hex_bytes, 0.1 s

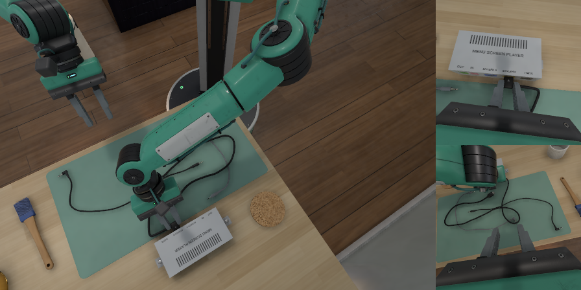R -257 510 274, 26 81 -52, -90 0 -44, 36. L -93 669 55, 30 82 -49, -89 6 -45, 19. Camera 706, 4 93 38, 100 -4 0

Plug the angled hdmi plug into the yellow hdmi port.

8017FF801800800800AC47F48007FB800800800FFF
